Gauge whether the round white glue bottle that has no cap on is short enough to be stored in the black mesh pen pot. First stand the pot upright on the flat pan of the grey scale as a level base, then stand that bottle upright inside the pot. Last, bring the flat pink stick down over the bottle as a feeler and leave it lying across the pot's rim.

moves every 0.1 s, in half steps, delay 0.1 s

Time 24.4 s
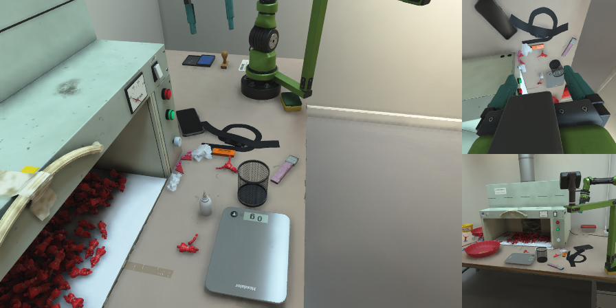C541 R489568455510596473599487492094e533521530

hold
R501502498500496500500
R504506493503490500500
R507512488506480500500
R511516483509472502500
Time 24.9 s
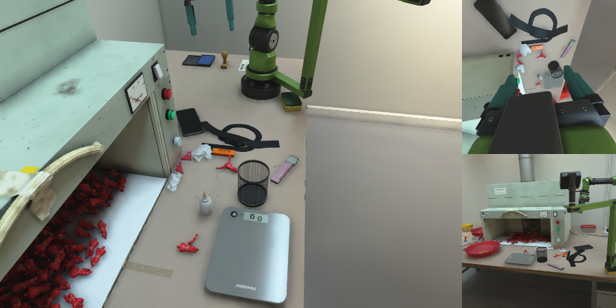C541 R490569454512596476599487499094e532521528

R512518479509466502500
R515520476509464502500
R513522475510462503500
R513520475510462503500
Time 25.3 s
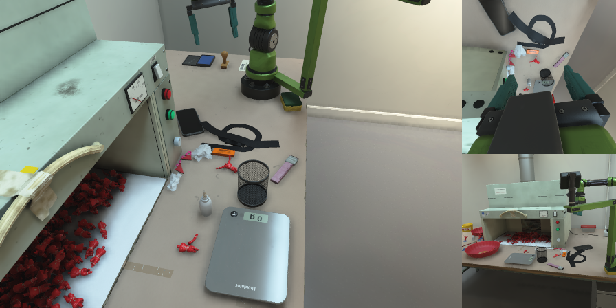C541 R493573449515598487596489524094e527522521

R512520476509462505500
R511520478509464505500
R512522476508462506500
R512520476508462506500
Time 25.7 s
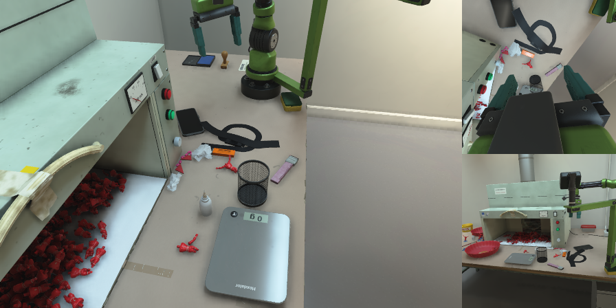C541 R496577444513599497587490549094e524523514

R511520475508462506500
R511520475506464508500
R511520475506464508500
R511520475505462510500
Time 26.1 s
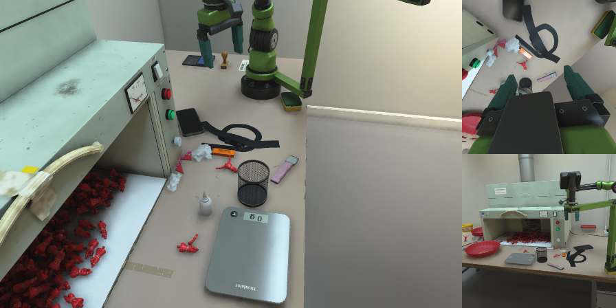C541 R498582439508600506570491570094e522525508

R508520475505462510500
R509520474505462510500
R509520474504464508500
R509520474502462510500
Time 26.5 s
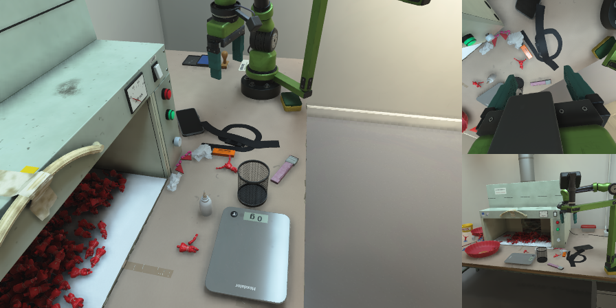C541 R500586433498599510549492587094e521527502

R509520474502462510500
R508520472502462510500
R508518472501464511500
R509520471499464510500
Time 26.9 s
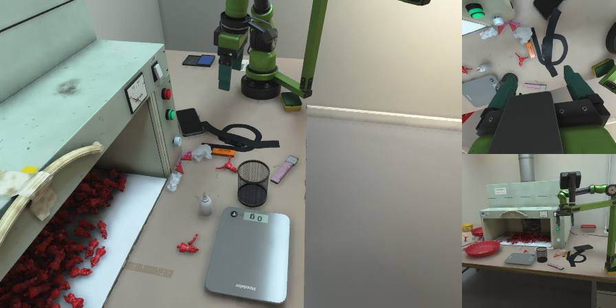C541 R502590427488599510523493597094e521528498

R509520471499462510500
R510520472499462510500
R510520472498462512500
R509518471497462510500
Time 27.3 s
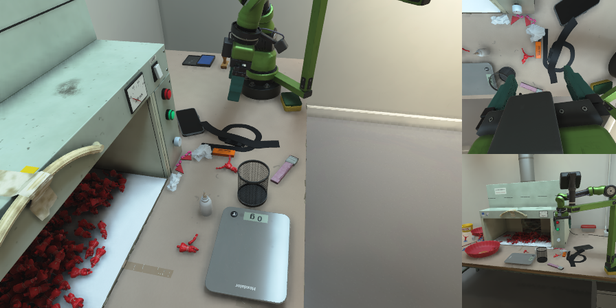C541 R504595421478597505496494600094e522529495

R510518469497462510500
R510518469495464509500
R510520469495464509500
R510520469495462509500
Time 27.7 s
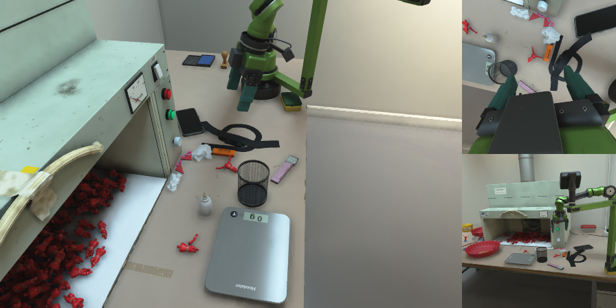C541 R506599415471596495469496595094e523530494

R511518468495462509500
R511518468494462508500
R513520469494462508500
R513520469492462506500
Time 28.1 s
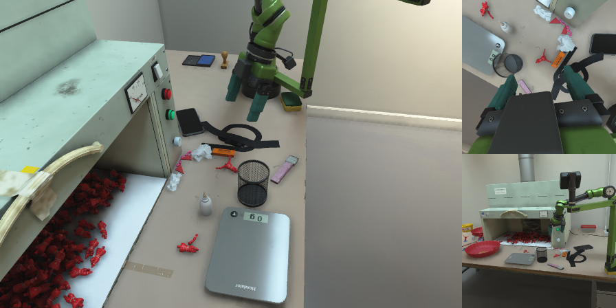C541 R508603408469593482444497582094e523530493

R513518469492462506500
R513518469492464506500
R514518468490464505500
R513518469490462505500
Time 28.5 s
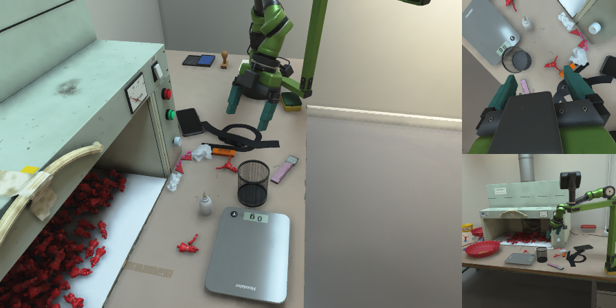C541 R511607401471590468423498564094e522531493

R513518469490462505500
R516518469492462504500
R516520469490464502500
R515524470490464502500
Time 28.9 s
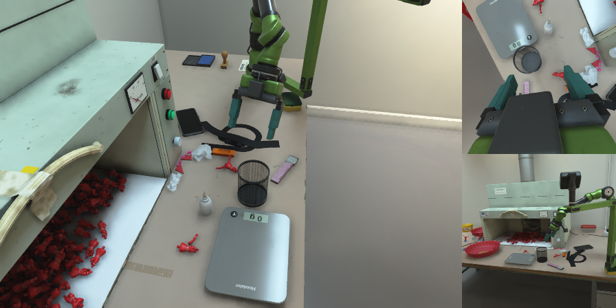C541 R514611394480587455409499540094e519532492

R512532471492464501500
R510542472494466500500
R508544478496472502500
R506540484497478500500
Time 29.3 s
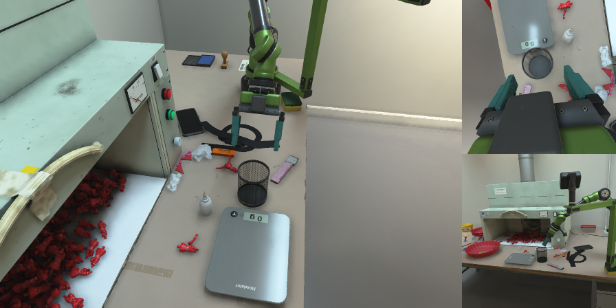C541 R517619389491585448401500517094e514535488

R502528491498486499500
hold
hold
R498502499
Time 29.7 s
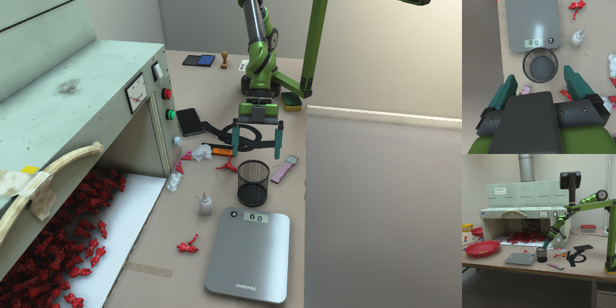C541 R517623387494584447401500511094e512537486

R497512495
R496524489
R496536483
R497544479
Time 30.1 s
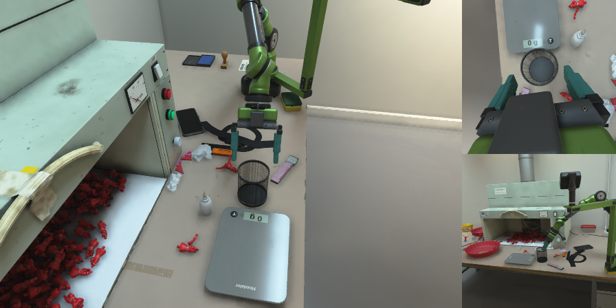C541 R516627385494585447401500511094e511540483

R495548478
R498546477
R497538479
R499528486
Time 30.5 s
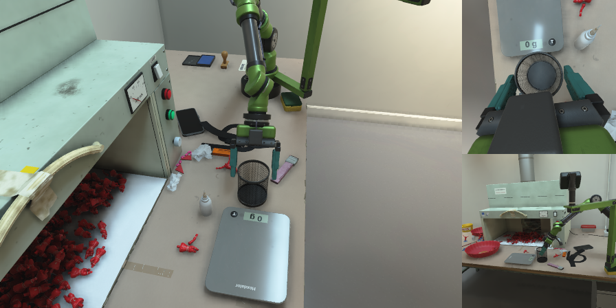C541 R516637381494585447401500511094e511546476

hold
R501504498
R500500500
R500500500500500500484
hold
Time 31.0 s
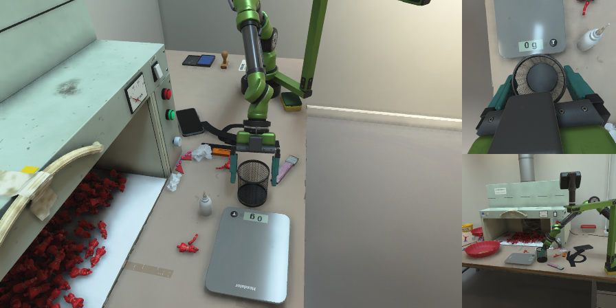C541 R515639380494584447401500511094e512547475

hold
hold
hold
hold
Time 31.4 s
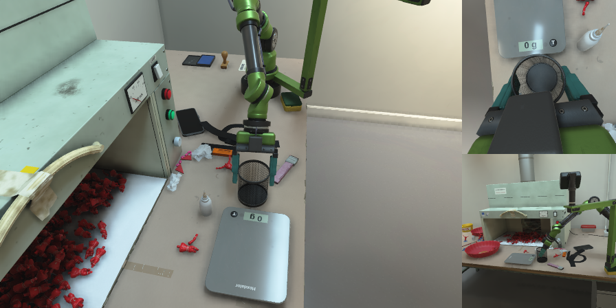C541 R515639380494584447401500511083e512547475

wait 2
R500482500500500500507
R498462496
R498446475
R496448449
R495466420
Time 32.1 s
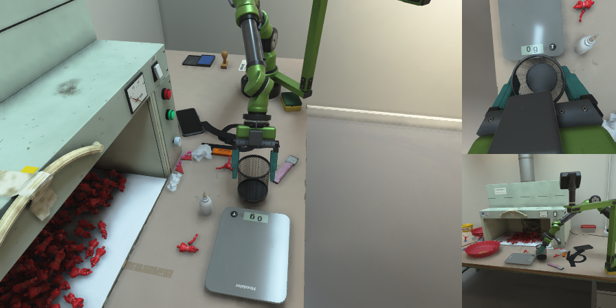C541 R515630376494585447401500511083e510547475

R493486400
R492500404
R493504413
R492512425
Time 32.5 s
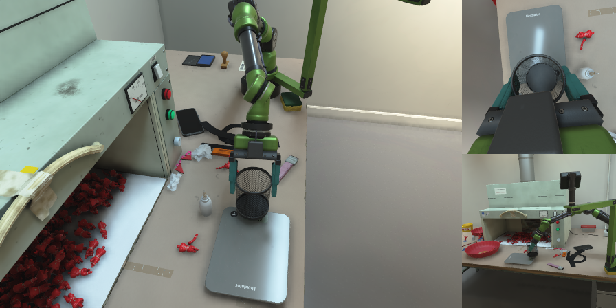C541 R514628357495585447401501511083e513565461

R495524438
R496528458
R498524480
R498514493
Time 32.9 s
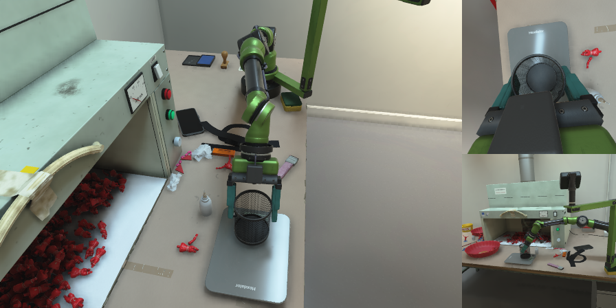C541 R513633346495585447401500511083e519582454

hold
R500502500
hold
hold
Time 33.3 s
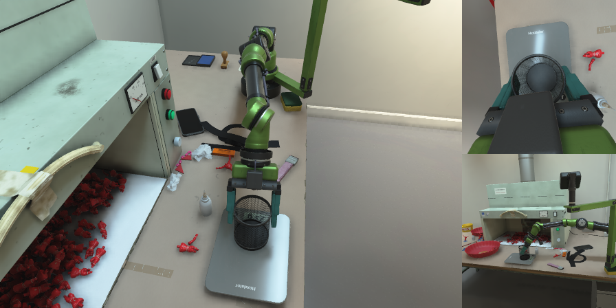C541 R513634345494584447401500511083e519582454

R500500500500500500511
hold
hold
hold
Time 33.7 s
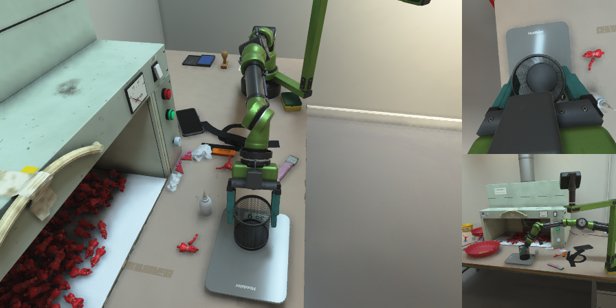C541 R513634345494584447401500511083e519582454

hold
hold
hold
hold
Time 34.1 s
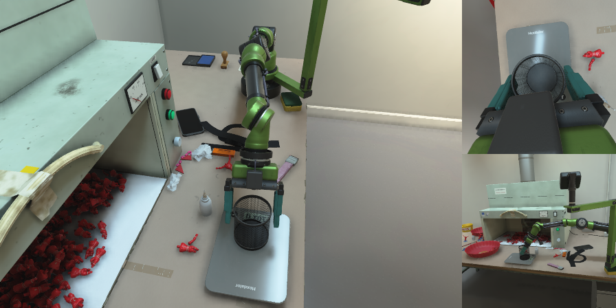C541 R513634345494584447401500511094e519582454

R501484508
R502464520
R503436534
R500424547500500500460e471408544
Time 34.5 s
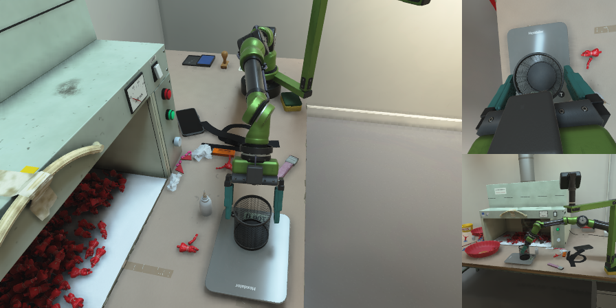C541 R513629348494584447401500511094e516571458

R479428556499504502460
R453450562497508500460
R426482560497512500500
R410508555494514500500
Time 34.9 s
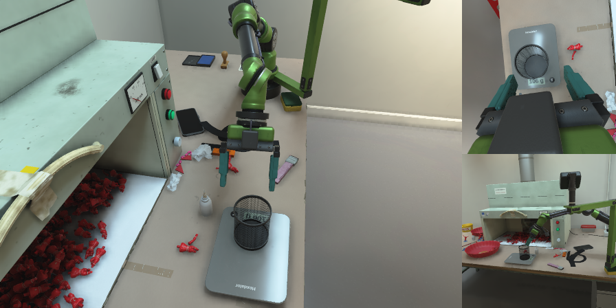C541 R506616360492583445401500515086e508554470

R408528548494516500460
R417536543496516502460
R444540529499512502500
R471538515499508502500
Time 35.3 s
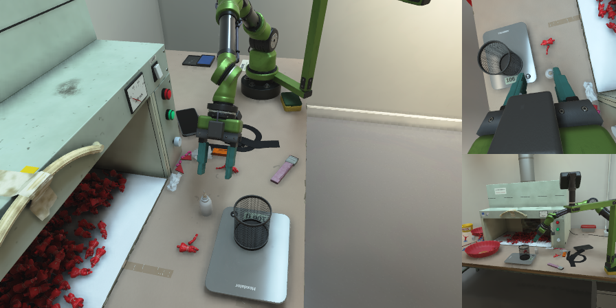C541 R488622370485581444403500526054e502550476

R490524505
hold
R500500500
hold
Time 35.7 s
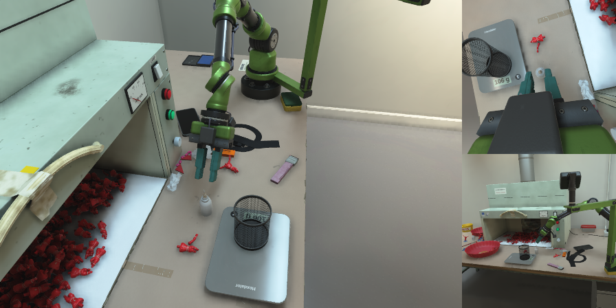C541 R486626371483581444404500528024e502551476

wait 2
R498510493
R496520486
R494532479
R494536476
R494532479
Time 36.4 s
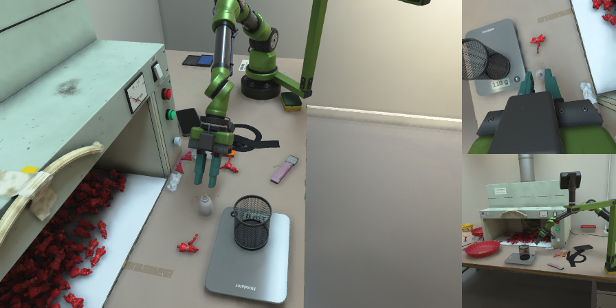C541 R485631368483581444404500528024e501556471

R494522485
R496512492
hold
hold
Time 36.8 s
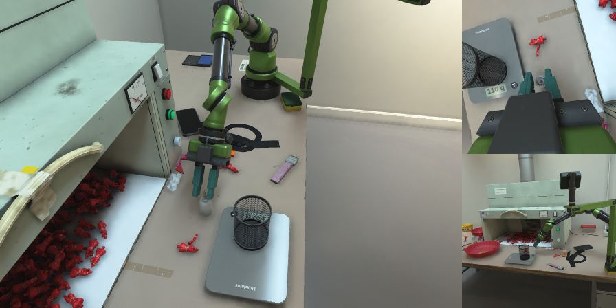C541 R484635365483581444404499528024e501559469

R500500500500500500483
R500500500
hold
hold
hold
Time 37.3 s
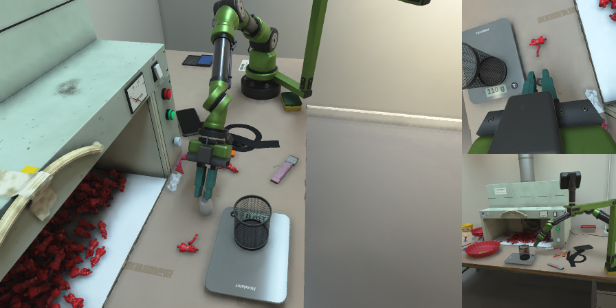C541 R484635365483581444404499528007e501559469

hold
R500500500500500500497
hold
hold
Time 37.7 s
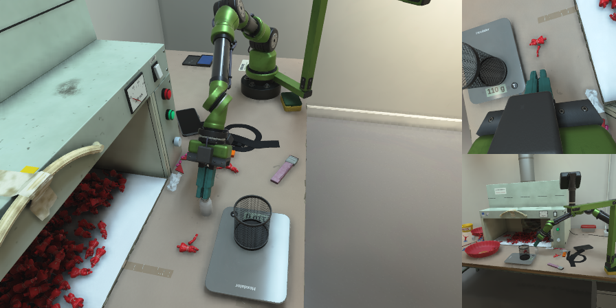C541 R484635365483581444404500528006e501559469

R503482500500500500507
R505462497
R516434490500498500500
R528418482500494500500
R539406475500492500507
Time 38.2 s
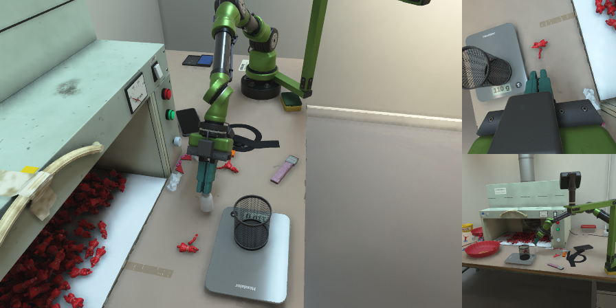C541 R487625364484581443404500527008e503556471

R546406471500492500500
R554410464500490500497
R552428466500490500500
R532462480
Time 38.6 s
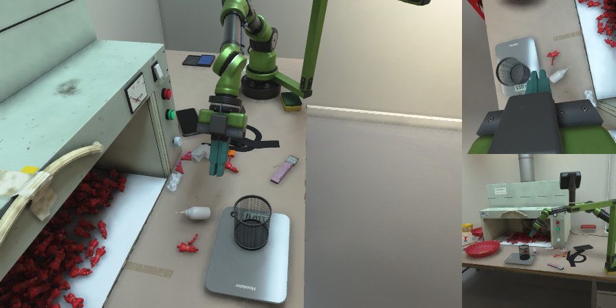C541 R497606357488581443402500520004e510557467

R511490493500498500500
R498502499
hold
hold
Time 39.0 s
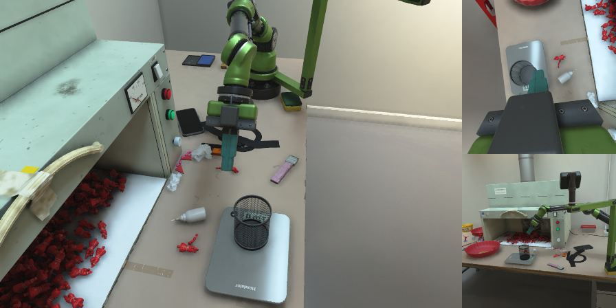C541 R499603356489581443402500519000e511558466

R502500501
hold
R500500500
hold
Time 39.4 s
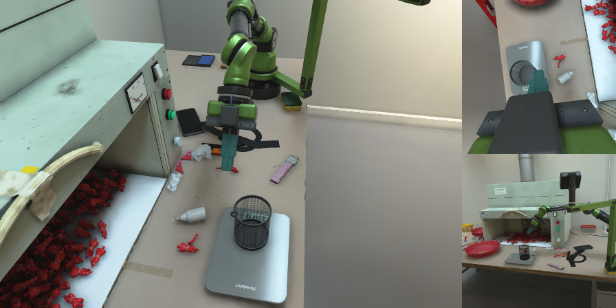C541 R500603356489581442402500519000e511557466

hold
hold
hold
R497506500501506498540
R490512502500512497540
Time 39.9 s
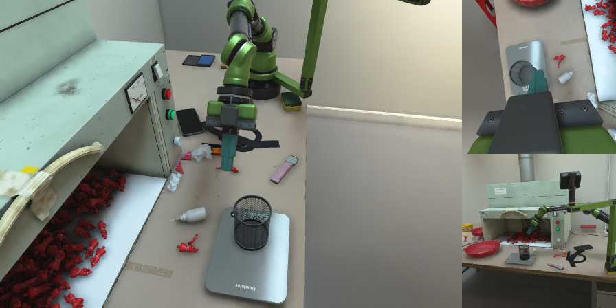C541 R499603356489581443402500519000e511558466

R483520504500522497540
R479526506498530496540
R479532506500534494528
R475532508498534493500
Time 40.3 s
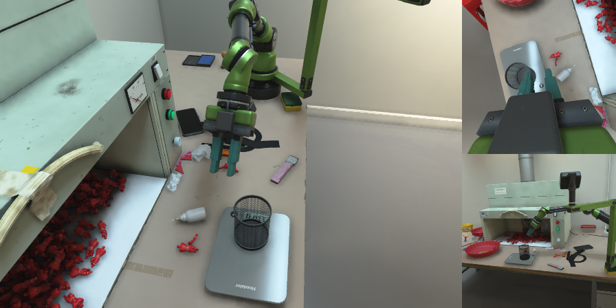C541 R496608357481581445407503536039e512558466

R475534508497536495500
R474534509497536495500
R477534509497536495500
R475534508497536495500
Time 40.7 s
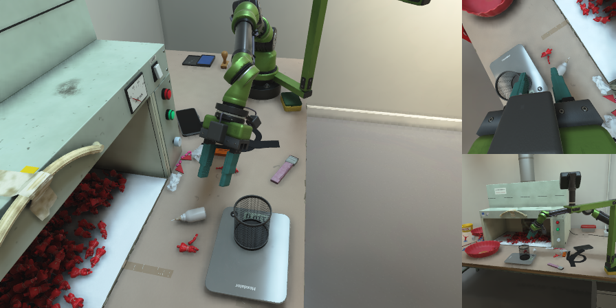C541 R491615358471581450420508559046e514559464

R475534508497536495500
R477534509497536495500
R477534509495538496500
R477534509495536496500
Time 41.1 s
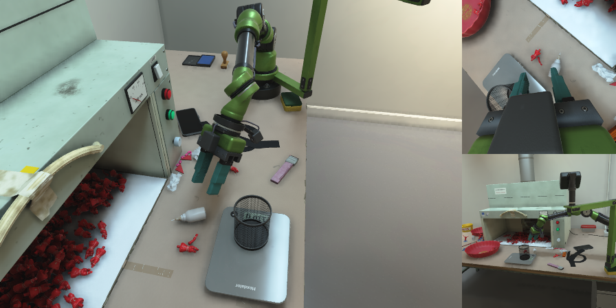C541 R485622360461581457439512578046e517564461

R475534508494536498500
R477534509494536498500
R478542510494534498500
R479546509494530498500
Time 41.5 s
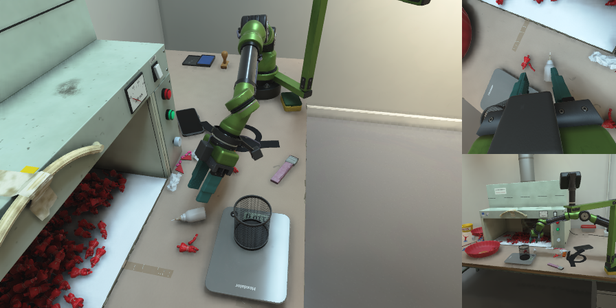C541 R480630362452581465462517591046e519570457

R486546504497520497500
R493540502500510500500
R499524502500504500500
R500510500
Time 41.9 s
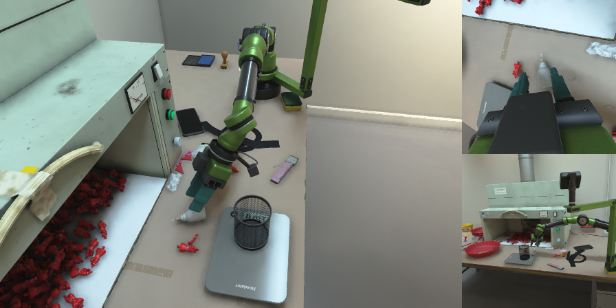C541 R478639363449581470474519595046e519576455

hold
hold
R501512498
R501524498
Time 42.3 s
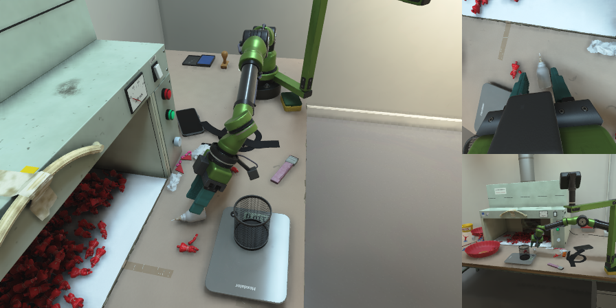C541 R478639363449581470474519595046e519577455

R501532498500498500500
R498534499
R500534500
R500526500
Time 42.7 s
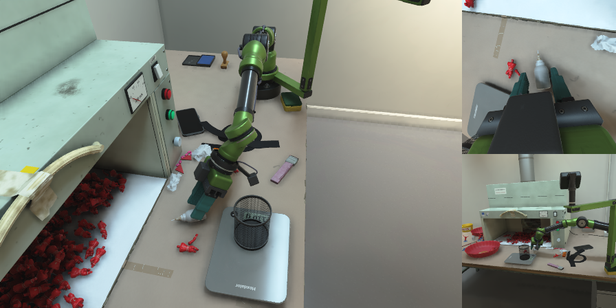C541 R478646363449581470474519595046e519580454

R500516500
R500506500
hold
R500498500500500500481
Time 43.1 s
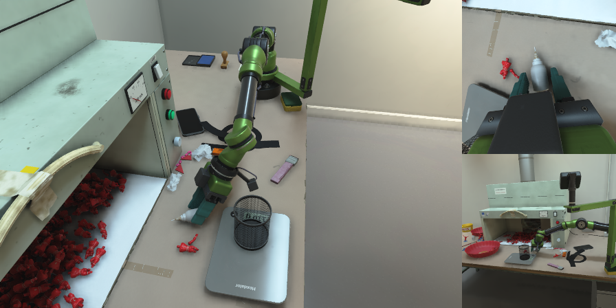C541 R478649363449581470474519595046e519581454

R500500500
hold
hold
hold
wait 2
